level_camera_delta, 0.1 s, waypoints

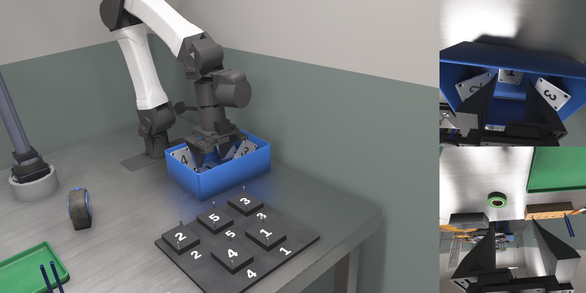R -511 354 361, 44 77 -47, 68 6 73, 75. L -58 442 822, 6 100 -8, 86 -1 52, 58. Camera 476, -4 45 89, 100 8 0

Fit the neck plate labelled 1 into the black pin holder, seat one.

L501501499499500499500
